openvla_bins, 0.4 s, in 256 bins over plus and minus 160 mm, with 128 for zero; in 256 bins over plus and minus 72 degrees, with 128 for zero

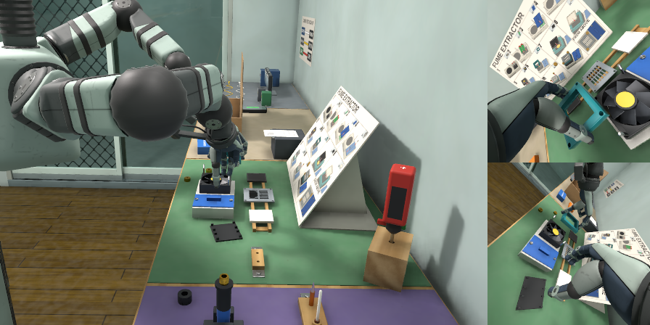R -48 32 917, -4 93 37, 27 -35 90, 57, tips 13 5 105, 20 74 106, 6 74 105, -8 34 55. L -47 -21 1146, -2 93 36, -100 -1 -5, 77, tips 12 7 104, 20 -83 106, 6 -82 105, -9 -36 47. Base. Camera 495, 3 -93 -36

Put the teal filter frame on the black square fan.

128 128 128 128 128 128 180 128 128 128 128 128 128 128 128 128 128 128 128 111 143 80 128 131 130 196 128 128 128 128 128 128 128 128 128 128 128 128 128 128 128
